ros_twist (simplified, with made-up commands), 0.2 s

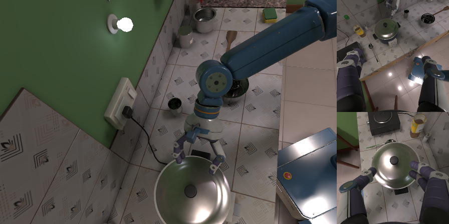R 759 -179 330, 44 45 -77, 67 -74 -5, 72, tips 0 -45 146, 12 44 146, -12 44 146. L 566 193 519, 32 -60 -73, -93 -35 -11, 126, tips 0 75 145, 12 -74 147, -12 -74 147. Camera 788 -39 871, -3 -51 -86, -91 37 -18

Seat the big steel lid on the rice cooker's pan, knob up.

right_twist: {linear: {x: 0.002, y: -0.001, z: 0.003}, angular: {x: 0.00, y: 0.00, z: 0.00}}
right_gripper: {position: 0.072}
right_thumb: {thumb_x: 0.000, thumb_y: 0.000, thumb_z: 0.000}
right_index: {index_x: 0.000, index_y: 0.000, index_z: 0.000}
right_middle: {middle_x: 0.000, middle_y: 0.000, middle_z: 0.000}
left_twist: {linear: {x: 0.000, y: 0.000, z: 0.000}, angular: {x: 0.00, y: 0.00, z: 0.00}}
left_gripper: {position: 0.126}
left_thumb: {thumb_x: 0.000, thumb_y: 0.000, thumb_z: 0.000}
left_index: {index_x: 0.000, index_y: 0.000, index_z: 0.000}
left_middle: {middle_x: 0.000, middle_y: 0.000, middle_z: 0.000}
